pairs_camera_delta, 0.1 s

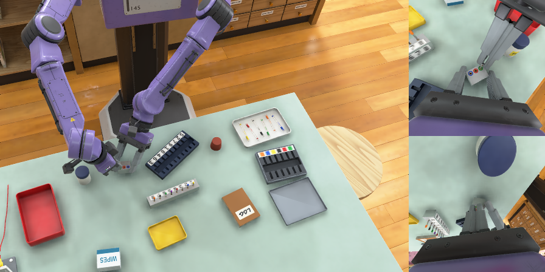R -267 89 1292, 23 33 92, -59 -70 40, 4. L -246 88 1330, -38 90 22, -89 -42 18, 49. Camera 1204, 9 -54 -83

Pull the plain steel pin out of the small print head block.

R: position x=+2 y=-11 z=-15 rotation rx=+0.2 ry=+0.2 rz=-0.1 grip=-4 | L: position x=+0 y=+0 z=+2 rotation rx=+0.3 ry=+0.1 rz=-0.2 grip=-10
